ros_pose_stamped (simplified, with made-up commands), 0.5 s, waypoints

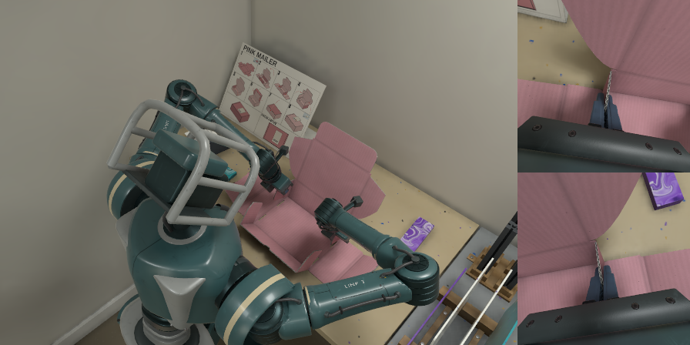R 481 -113 56, 46 3 -89, 4 -100 -2, 2. L 480 126 58, 46 -3 -89, -4 -100 2, 2. Base. Camera -222 -492 1089, 48 51 -71, 73 -68 1
right_pose: {position: {x: 0.4809, y: -0.1130, z: 0.0557}, orientation: {x: -0.971, y: -0.019, z: -0.238, w: 0.013}}
right_gripper: {position: 0.0025}
left_pose: {position: {x: 0.4798, y: 0.1257, z: 0.0577}, orientation: {x: 0.971, y: -0.016, z: 0.236, w: 0.014}}
left_gripper: {position: 0.0023}
base: {forward: 0.0000, left: 0.0000, turn_left: 0.000}

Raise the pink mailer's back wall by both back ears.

right_pose: {position: {x: 0.4810, y: -0.1129, z: 0.0537}, orientation: {x: -0.971, y: -0.019, z: -0.237, w: 0.014}}
right_gripper: {position: 0.0002}
left_pose: {position: {x: 0.4756, y: 0.1261, z: 0.0770}, orientation: {x: 0.971, y: -0.016, z: 0.240, w: 0.013}}
left_gripper: {position: 0.0203}
base: {forward: -0.0001, left: 0.0000, turn_left: 0.000}
